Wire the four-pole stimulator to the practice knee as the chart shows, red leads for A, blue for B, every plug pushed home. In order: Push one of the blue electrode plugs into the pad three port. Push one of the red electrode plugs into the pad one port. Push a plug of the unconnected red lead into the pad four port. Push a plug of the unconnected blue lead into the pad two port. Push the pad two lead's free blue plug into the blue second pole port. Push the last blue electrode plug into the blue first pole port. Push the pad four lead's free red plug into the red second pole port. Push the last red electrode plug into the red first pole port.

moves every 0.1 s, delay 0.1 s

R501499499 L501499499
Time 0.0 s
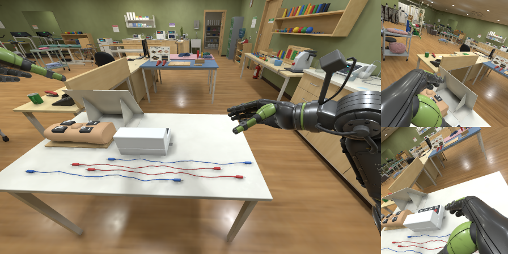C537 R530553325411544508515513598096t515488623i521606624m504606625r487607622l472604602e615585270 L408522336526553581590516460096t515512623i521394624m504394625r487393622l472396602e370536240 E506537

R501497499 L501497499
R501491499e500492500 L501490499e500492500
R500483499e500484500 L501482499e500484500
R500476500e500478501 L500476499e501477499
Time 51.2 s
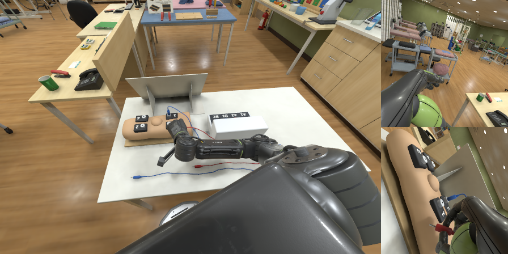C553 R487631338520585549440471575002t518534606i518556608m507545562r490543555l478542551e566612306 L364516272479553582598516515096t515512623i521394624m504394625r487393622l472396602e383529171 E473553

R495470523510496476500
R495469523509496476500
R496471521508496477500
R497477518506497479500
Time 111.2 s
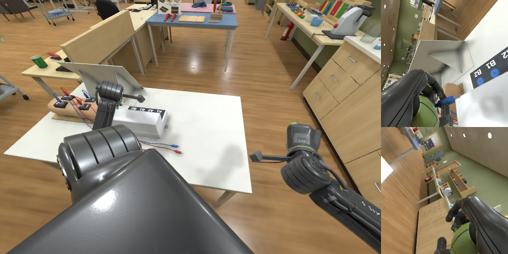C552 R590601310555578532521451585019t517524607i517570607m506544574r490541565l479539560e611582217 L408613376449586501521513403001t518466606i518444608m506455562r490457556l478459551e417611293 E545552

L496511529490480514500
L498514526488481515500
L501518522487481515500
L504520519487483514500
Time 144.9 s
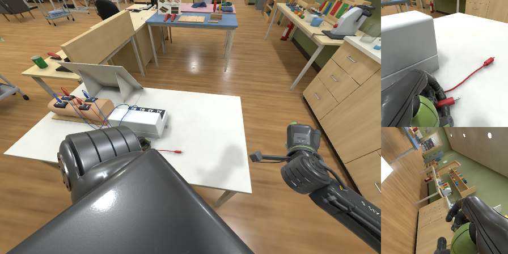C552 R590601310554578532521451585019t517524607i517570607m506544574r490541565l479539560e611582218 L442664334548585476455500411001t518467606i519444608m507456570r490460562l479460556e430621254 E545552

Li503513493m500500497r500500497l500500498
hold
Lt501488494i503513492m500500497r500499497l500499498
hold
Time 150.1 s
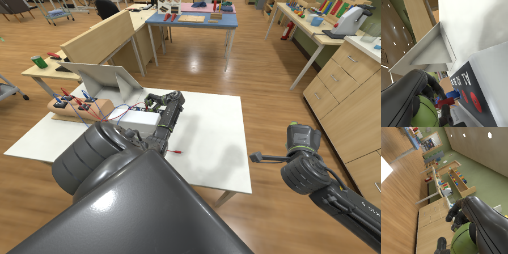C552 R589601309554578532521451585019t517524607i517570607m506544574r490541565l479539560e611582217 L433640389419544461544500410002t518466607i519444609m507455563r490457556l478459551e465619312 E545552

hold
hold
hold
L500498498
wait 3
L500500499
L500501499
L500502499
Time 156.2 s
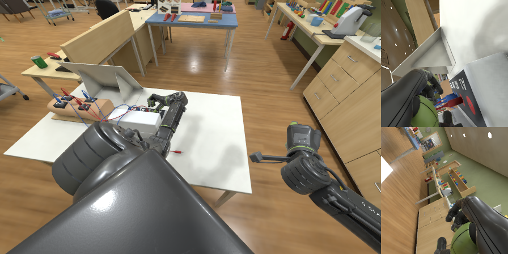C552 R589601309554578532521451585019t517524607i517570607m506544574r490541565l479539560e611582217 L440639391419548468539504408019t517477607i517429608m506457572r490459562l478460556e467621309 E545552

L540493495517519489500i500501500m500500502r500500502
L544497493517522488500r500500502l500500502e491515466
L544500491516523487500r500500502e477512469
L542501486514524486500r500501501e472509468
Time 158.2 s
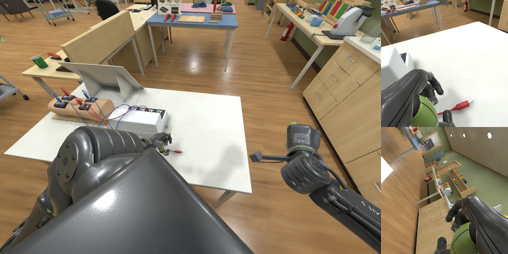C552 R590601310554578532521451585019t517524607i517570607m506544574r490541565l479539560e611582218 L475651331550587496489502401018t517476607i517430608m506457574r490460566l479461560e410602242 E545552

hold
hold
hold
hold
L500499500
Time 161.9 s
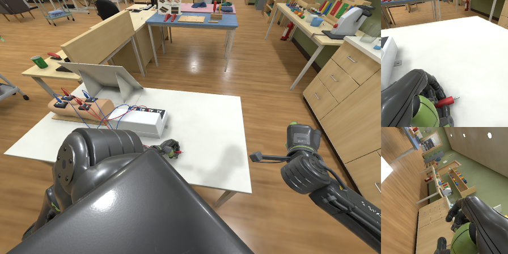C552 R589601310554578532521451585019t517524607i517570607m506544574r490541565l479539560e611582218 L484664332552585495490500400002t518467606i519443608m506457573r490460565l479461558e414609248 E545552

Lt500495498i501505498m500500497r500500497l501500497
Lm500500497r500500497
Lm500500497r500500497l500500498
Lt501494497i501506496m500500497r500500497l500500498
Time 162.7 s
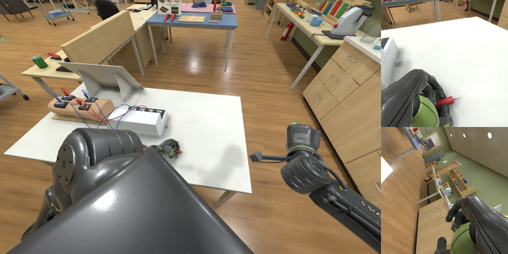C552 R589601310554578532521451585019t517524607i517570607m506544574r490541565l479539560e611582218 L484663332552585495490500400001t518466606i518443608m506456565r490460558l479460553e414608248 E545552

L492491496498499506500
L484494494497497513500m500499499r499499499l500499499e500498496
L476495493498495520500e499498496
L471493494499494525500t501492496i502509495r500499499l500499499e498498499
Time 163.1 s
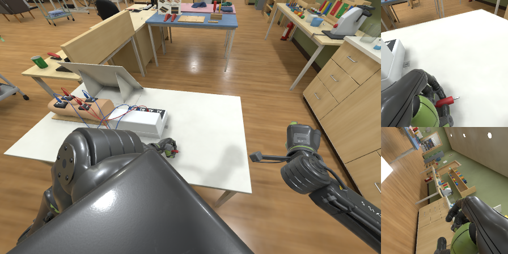C552 R589601310554578532521451585019t517524607i517570607m506544574r490541565l479539560e611582218 L479660330541591494493496400002t518466606i518443608m506455563r490459557l478459551e413607247 E545552

L469491497501492526500t501490495i502511494r500498499e499500502
L470490500503492526500t501488494i502512493e504504503
L471488503505492526500t501487493i503514492e502505507
L473486505508491526500t502485492i502515491e502506510
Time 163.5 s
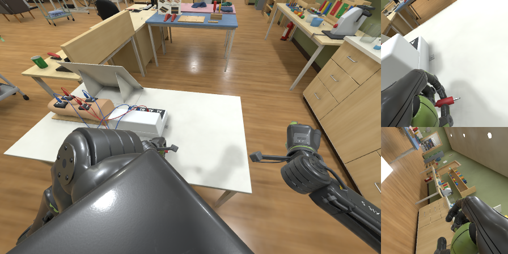C552 R590601310555578532521451585019t517524607i517570607m506544574r490541565l479539560e611582218 L465657330505600499506499400001t517466606i523444608m506455563r490457556l478458551e413607246 E545552

L475483508510491526500t503483491i498515490
L477480509511492525500
L479476509512492524500
L482473510513492524500
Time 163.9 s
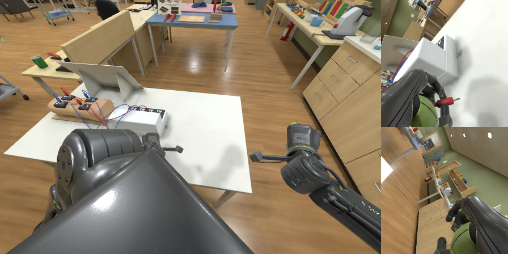C552 R589601310554578532521451585019t517524607i517570607m506544574r490541565l479539560e611582218 L452649334468594512516518403001t516466606i520444608m506455563r490457556l478458551e416611249 E545552

L485468510513492523500e513513515
L489462511512491522500e514515518
L493457513511490521500e523520523
L497455517509488519500e530524531
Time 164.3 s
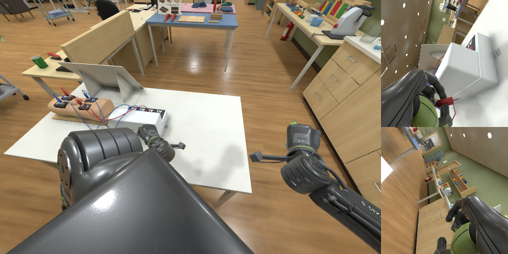C552 R589601310555578532521451585019t517524607i517570607m506544574r490541565l479539560e611582218 L445633339437575522519542411001t516466606i520444608m506455563r490457556l478458551e422617254 E545552

L501460527505485517500e546528541
L504467538501482515500e556525553
L505480547496480512500e563518559
L505491553492480509500t504485492i502514492e558506564
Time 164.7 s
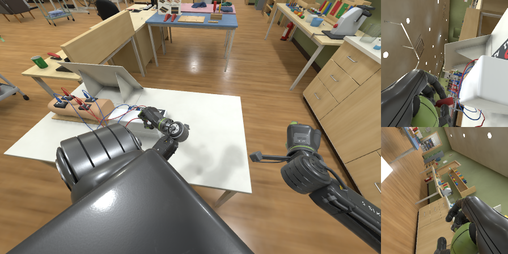C552 R589601310555578532521451585019t517524607i517570607m506544574r490541565l479539560e611582218 L445617352418556508528552419001t516466606i520444608m506455563r490457556l478458551e440628272 E545552

L505500554488481506500t504488493i501512493e553495563
L503504554485483503500t504486492i502513492e553486559
L503510549482486499500t503484491i503515491e552480552
L504514544479489496500i502516490e548473549
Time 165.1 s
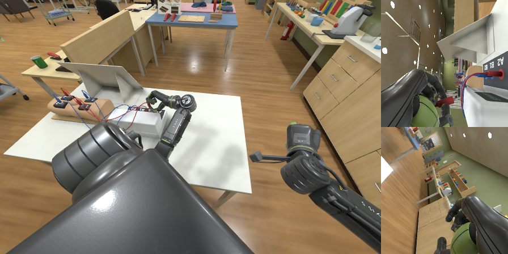C552 R589601310554578532521451585019t517524607i517570607m506544574r490541565l479539560e611582217 L446617374416547473548538421001t518466606i520444608m506455563r490457556l478458551e465627298 E545552

L503519534479491493500e535471542
L501523523481493492500
L500523512485495493500
L499518504490496495500
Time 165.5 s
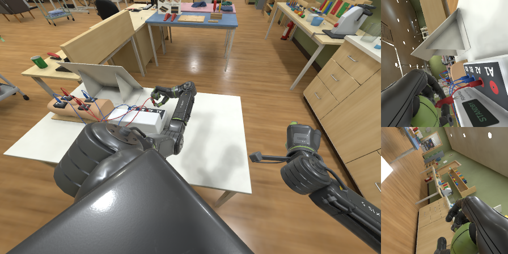C552 R589601309554578532521451585019t517524607i517570607m506544574r490541565l479539560e610582217 L447626386426542447561508421001t518466606i519444608m506455563r490457556l478458551e480615317 E545552

L499510499
L500503498t502485492i503514491
Lt501490495i502510494m500499499
Lt501493497i501507496
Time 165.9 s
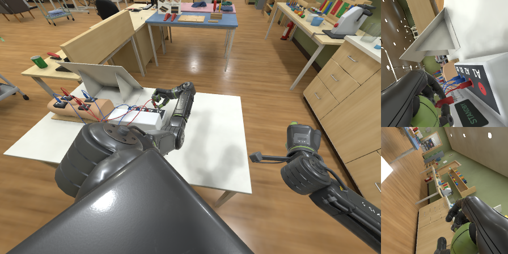C552 R589601309554578532521451585019t517524607i517570607m506544574r490541565l479539560e611582217 L447630386429541443563502423001t518466606i519444608m506455563r490457556l478458551e481611320 E545552

hold
hold
hold
hold
L499505498500500501500
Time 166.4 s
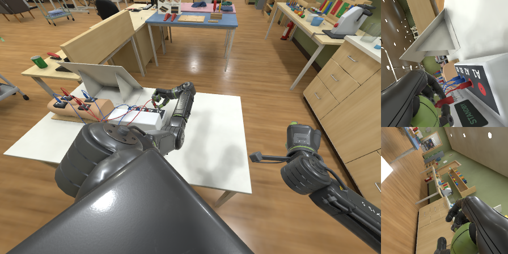C552 R589601309554578532521451585019t517524607i517570607m506544574r490541565l479539560e611582217 L447630386429541443563502423002t518466606i518443608m506454562r490457556l478458551e481611320 E545552

L499512498
L499514497499500501500
L499513497500500501500
L499513498500500502500
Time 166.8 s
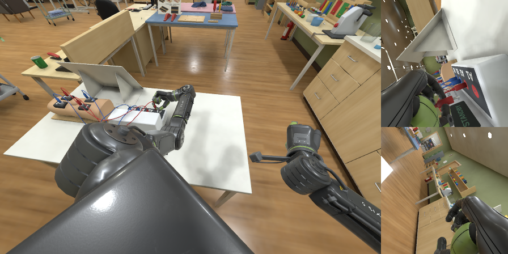C552 R589601309554578532521451585019t517524607i517570607m506544574r490541565l479539560e611582217 L447635386428539442563502423002t518466606i518443608m506454562r490457556l478458551e481612320 E545552

L500511498
L500505498
hold
hold
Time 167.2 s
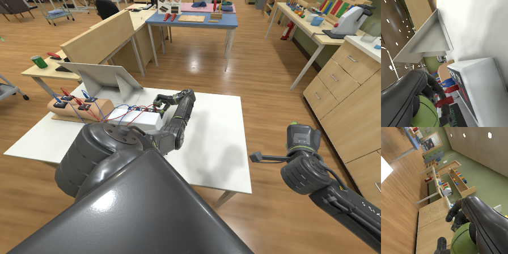C552 R589601309554578532521451585019t517524607i517570607m506544574r490541565l479539560e611582217 L447640386428538442563503423002t518466606i518443608m506454562r490457556l478458551e481612320 E545552

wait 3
Lt500493497i502509495m500501501
L500498498
hold
hold
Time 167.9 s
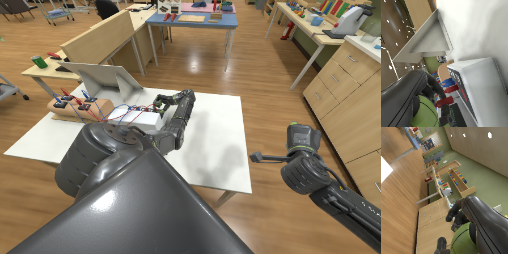C552 R589601309554578532521451585019t517524607i517570607m506544574r490541565l479539560e611582217 L447639385428538442563503423002t518466606i519443608m506455563r490457556l478458551e481612320 E545552

hold
hold
L500501500
L501503501
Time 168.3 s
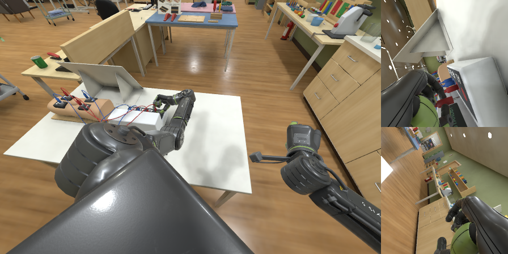C552 R589601309554578532521451585019t517524607i517570607m506544574r490541565l479539560e611582217 L447640386428538442563503423002t518466606i519443608m506455563r490457556l478458551e481612320 E545552

L501503500
L500502499
L500502499
L500502499
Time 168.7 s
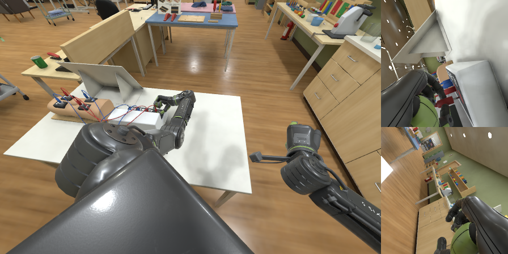C552 R589601309554578532521451585019t517524607i517570607m506544574r490541565l479539560e611582217 L447642386428538442563503423002t518466606i519443608m506455563r490457556l478458551e481611321 E545552

L500502499
L500501499
L500501498
L500500498
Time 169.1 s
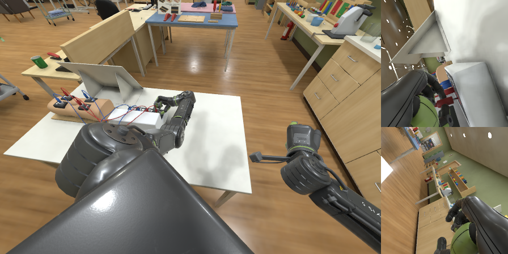C552 R589601309554578532521451585019t517524607i517570607m506544574r490541565l479539560e611582217 L447643386428538442563503423002t517466606i519443608m506455563r490457556l478458551e481610322 E545552

Lt502491496i502510494
Lt502490495i502512493
Lt502486493i502515490
L500500497t503480488i502520485
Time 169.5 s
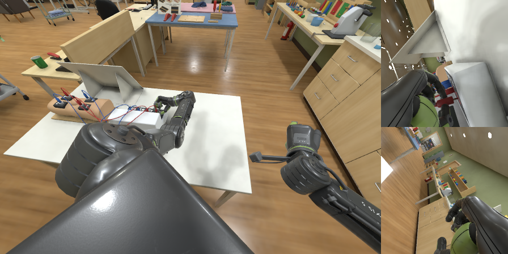C552 R589601309554578532521451585019t517524607i517570607m506544574r490541565l479539560e611582217 L447643386428538442563503423001t517466606i521443608m506455563r490457556l478458551e481610322 E545552

L501501496t503477486i503522483
L501503496
L501505497
L501506497t504478487i505522484
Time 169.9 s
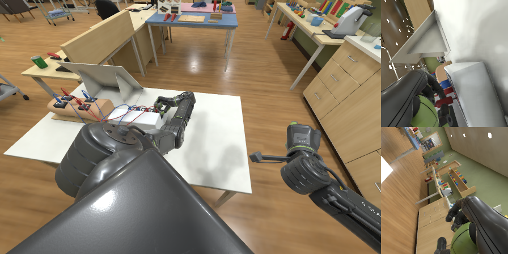C552 R589601309554578532521451585019t517524607i517570607m506544574r490541565l479539560e611582217 L447643386428538443563504423000t517465605i519444607m506455563r490457556l478458551e481611321 E545552

L501505497
L502505496
L502506496
hold
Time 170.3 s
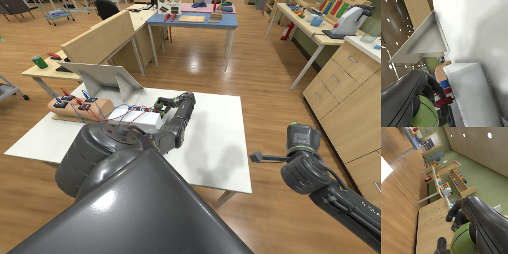C552 R589601310554578532521451585019t517524607i517570607m506544574r490541565l479539560e611582218 L447644386428539443563504423000t516464605i519443608m506455563r490457556l478458551e481611322 E545552

hold
L501503497
L500502497
L500504497
L500507496
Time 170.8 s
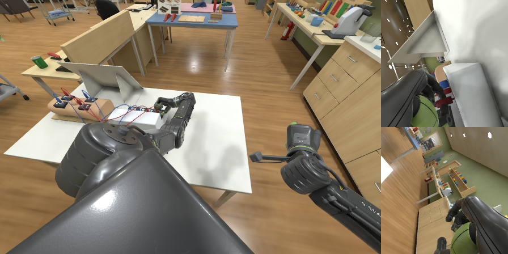C552 R589601310554578532521451585019t517524607i517570607m506544574r490541565l479539560e611582218 L447645386428539443563504423000t516465605i519443608m506455563r490457556l478458551e481611322 E545552

L500508495
L501509495
L503509496
L504506497
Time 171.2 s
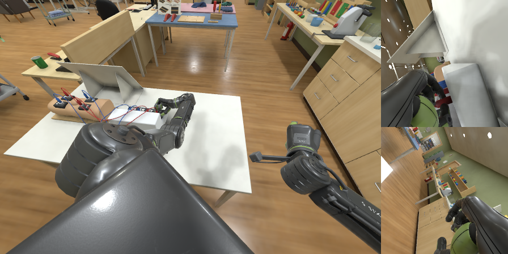C552 R589601310554578532521451585019t517524607i517570607m506544574r490541565l479539560e611582218 L447646386428539443563504423000t516464605i518443608m506455563r490457556l478458551e481610322 E545552

L505506497
L506506497
L506506497
hold
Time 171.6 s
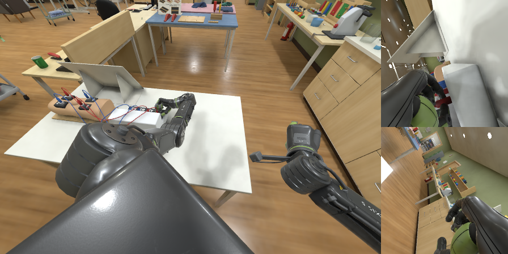C552 R589601310555578532521451585019t517524607i517570607m506544574r490541565l479539560e611582218 L448646386428539443564505423000t516464606i518443608m506455563r490457556l478458551e482610323 E545552

L504506496
L502506496
hold
hold
hold
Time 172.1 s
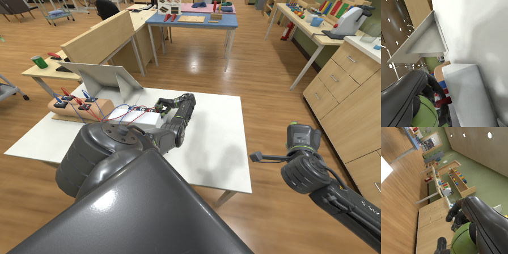C552 R589601310554578532521451585019t517524607i517570607m506544574r490541565l479539560e611582218 L448646386428539443564505423000t516464606i518443608m506455563r490457556l478458551e482610323 E545552

L501502497
L500498498
L500497499t504479485
hold
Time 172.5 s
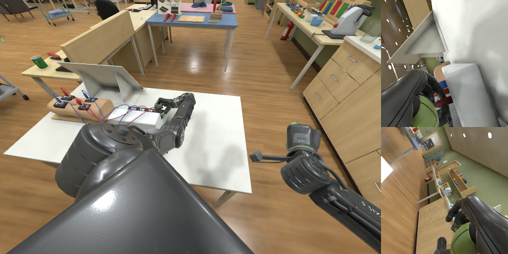C552 R589601310554578532521451585019t517524607i517570607m506544574r490541565l479539560e611582217 L447646386428539442563503423000t517464606i518443608m506455563r490457556l478458551e481610322 E545552

L501500498
L502503498
L501505497
L501506496
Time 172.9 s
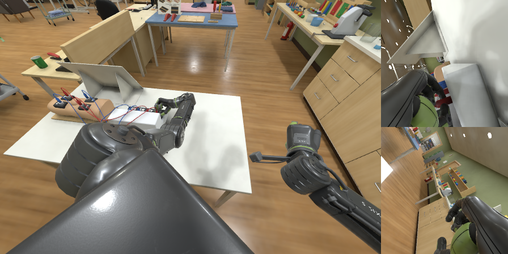C552 R589601310554578532521451585019t517524607i517570607m506544574r490541565l479539560e611582218 L447646386428538443563504423000t516464605i518443608m506455563r490457556l478458551e481610322 E545552

hold
hold
L503505497
L504505498
hold
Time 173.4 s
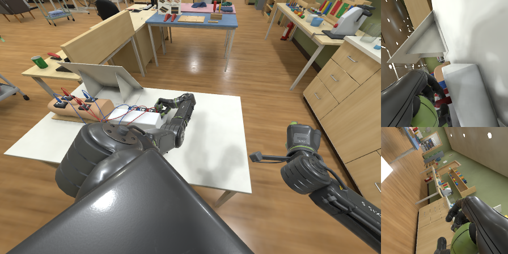C552 R589601310554578532521451585019t517524607i517570607m506544574r490541565l479539560e611582218 L448646386428539443564504423000t516464605i518443608m506455563r490457556l478458551e481610323 E545552

hold
L503505497
L502505497
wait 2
L502504497t503489494i503513493
L502503497t500501500i500501500
L502501497t500502500i500498500
L502499497t500504501i500497499
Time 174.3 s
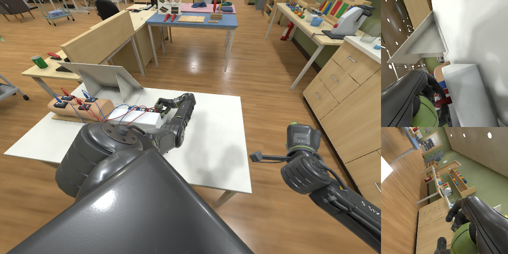C552 R589601310554578532521451585019t517524607i517570607m506544574r490541565l479539560e611582218 L448646386428539443563504423001t516465605i518442609m506455563r490457556l478458551e481610322 E545552

L502496498t500511500i499491498m500501503r500501502l500501501
L503493499t501511501i499488498m500500506r500503503l501503503
L506488503t501507501m500500506r500502506l501502505
L509485506t501502500i500497500m500500506r500501504
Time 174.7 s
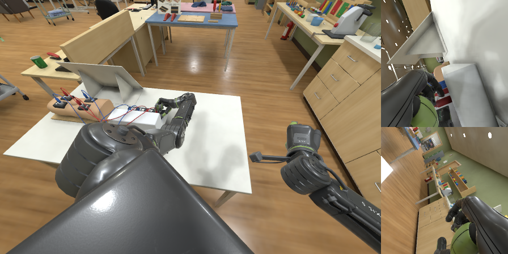C552 R589601309554578532521451585019t517524607i517570607m506544574r490541565l479539560e611582217 L449645386428538442563503423018t516476606i517430607m506456567r490459558l478460553e482610322 E545552

L512486509m500501505l500500502
L513490510m500501504r500500502l500500503
L509493506
L503496501i500501500r500500502l500500503
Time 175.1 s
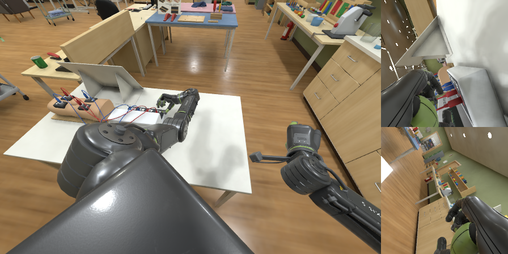C552 R589601309554578532521451585019t517524607i517570607m506544574r490541565l479539560e611582217 L454640390428538442563503423018t517476606i517429607m506457573r490459562l478461557e485604327 E545552

Lm500500501r500500502
Lr500500502
L501497499r500500502l501500501
L508491503501503497500
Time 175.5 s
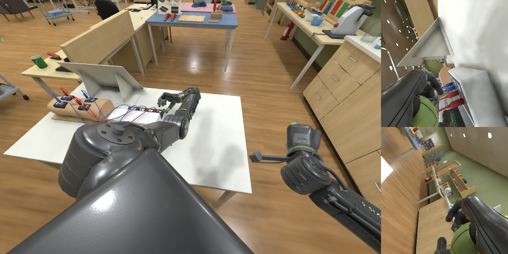C552 R589601309554578532521451585019t517524607i517570607m506544574r490541565l479539560e611582217 L454640390428538442563503423018t517476606i517430607m506457574r490460565l478461559e485603327 E545552

L516483508502507493500
L527474511503512488500
L534466514504516484500
L533464513505518483500
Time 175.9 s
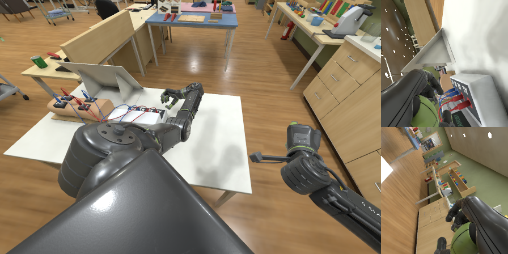C552 R589601309554578532521451585019t517524607i517570607m506544574r490541565l479539560e611582217 L463632395427550454552498415018t517476606i517430607m506457574r490460566l479461560e490606323 E545552

L529466511506517485500
L522473508505513488500
L516481505503508492500e512496497
L508490502501504496500
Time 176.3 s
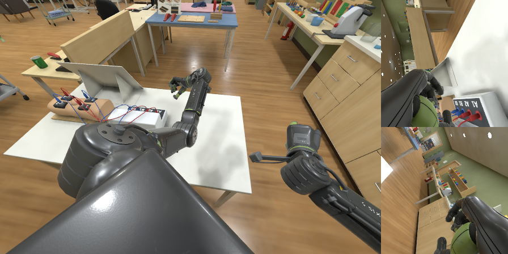C552 R589601309554578532521451585019t517524607i517570607m506544574r490541565l479539560e610582217 L474621401430566473533496406018t517476606i517430607m506457574r490460566l479461560e494606320 E545552

L503496500
hold
hold
hold
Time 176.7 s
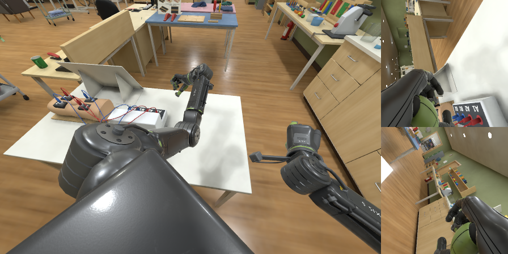C552 R589601309554578532521451585019t517524607i517570607m506544574r490541565l479539560e611582217 L476619402431569476529495404018t517476606i517430607m506457574r490460566l479461560e496605320 E545552

hold
hold
hold
hold
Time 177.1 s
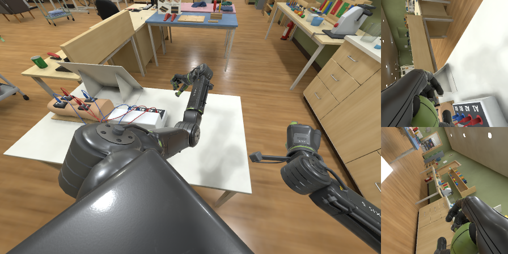C552 R589601309554578532521451585019t517524607i517570607m506544574r490541565l479539560e611582217 L476619402431569476529496404018t517476606i517430607m506457574r490460566l479461560e496605320 E545552

hold
hold
hold
hold
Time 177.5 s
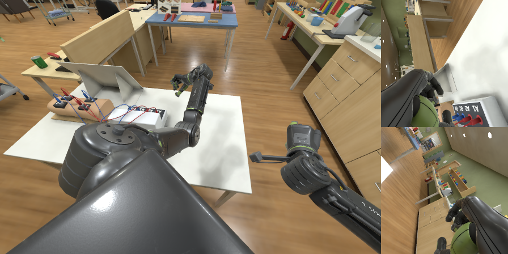C552 R589601309554578532521451585019t517524607i517570607m506544574r490541565l479539560e611582217 L476619402431569476529496404018t517476606i517430607m506457574r490460566l479461560e496605320 E545552

done
